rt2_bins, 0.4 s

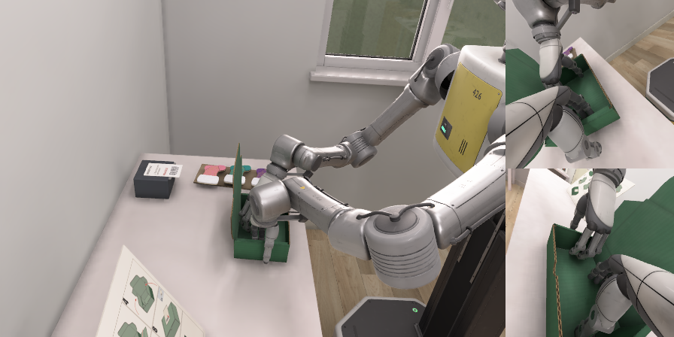R 594 -29 819, 0 0 -100, 67 74 0, 87, tips 10 -1 134, 25 103 136, 7 101 135, -11 103 131. L 586 114 836, -1 18 -98, -5 98 19, 54, tips 13 -19 134, 25 -87 135, 7 -92 135, -11 -91 132. Base. Camera 658 918 1598, -2 -85 -53, -100 -1 6

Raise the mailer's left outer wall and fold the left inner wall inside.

0 127 127 145 129 127 121 39 128 128 128 128 128 128 128 129 128 128 128 128 128 130 142 121 128 124 112 128 128 128 128 129 128 128 130 128 128 130 128 128 128 128
